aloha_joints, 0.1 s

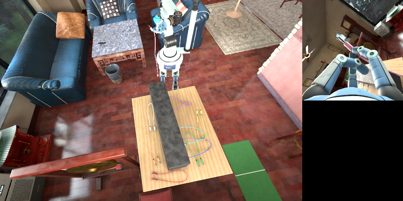R joints -21 -41 131 -98 69 -83, 309 -137 637, 68 -73 6, 3 -5 -100, 12, tips 0 28 99, 6 4 146, -7 4 146. Torso joints 304. Base. Camera 1309 -34 1254, -50 -11 -86, -7 99 -9
[-0.371, -0.717, 2.291, -1.705, 1.204, -1.453, 0.09, 0.000, 0.028, 0.099, 0.006, 0.004, 0.146, -0.007, 0.004, 0.146, 0.304, 0.000, 0.000, 0.000]

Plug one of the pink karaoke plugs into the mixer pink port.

[-0.368, -0.716, 2.291, -1.705, 1.201, -1.452, 0.13, 0.000, 0.028, 0.100, -0.011, 0.002, 0.136, 0.011, 0.002, 0.136, 0.304, -0.004, 0.035, -0.025]
